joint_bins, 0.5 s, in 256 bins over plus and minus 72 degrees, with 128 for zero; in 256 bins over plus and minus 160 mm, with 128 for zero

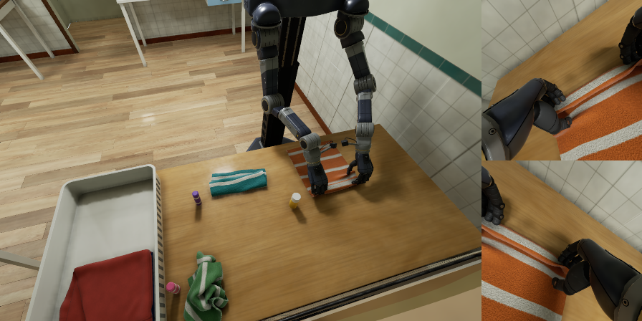R joints -5 34 -8 55 3 -50 14, 641 -96 835, 0 13 -99, 100 0 0, 37, tips 15 21 124, 21 73 126, 4 73 125, -13 72 122, -27 74 109. L joints 16 45 -62 54 22 -47 40, 641 85 836, 0 -13 -99, -100 0 0, 37, tips 15 -21 125, 21 -73 126, 4 -72 125, -12 -72 122, -28 -75 109. Torso joints 670. Base. Camera 1042 -576 1733, -58 15 -80, 26 97 -1

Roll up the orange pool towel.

128 124 128 137 126 124 129 95 128 128 128 128 127 128 128 128 128 128 128 128 128 128 128 133 125 127 137 124 124 130 94 128 128 128 128 128 128 128 128 128 128 128 128 128 128 128 128 128 128 128
